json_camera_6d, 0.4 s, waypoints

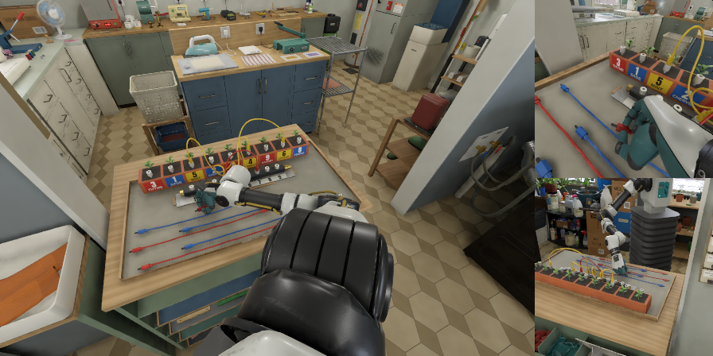R -238 118 819, -35 86 38, -63 -51 58, 0, tips 18 36 105, 18 58 108, 7 43 66, -10 40 59, -21 40 53. Base. Head -66 45. Camera 704, 0 -70 -71
{"arm": {"position": [-0.238, 0.118, 0.819], "rotation": [-0.693, 0.040, -0.720, -0.632, -0.514, 0.580], "gripper": 0.000, "thumb": [0.018, 0.036, 0.105], "index": [0.018, 0.058, 0.108], "middle": [0.007, 0.043, 0.066], "ring": [-0.010, 0.040, 0.059], "little": [-0.021, 0.040, 0.053]}, "base": [0.000, 0.000, 0.000], "head": [-1.157, 0.785]}

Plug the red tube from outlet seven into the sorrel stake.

{"arm": {"position": [-0.239, 0.112, 0.812], "rotation": [-0.692, 0.037, -0.721, -0.633, -0.511, 0.582], "gripper": 0.000, "thumb": [0.021, 0.056, 0.093], "index": [0.023, 0.037, 0.093], "middle": [0.007, 0.044, 0.063], "ring": [-0.011, 0.041, 0.057], "little": [-0.021, 0.042, 0.051]}, "base": [0.000, 0.000, -0.001], "head": [-1.156, 0.785]}
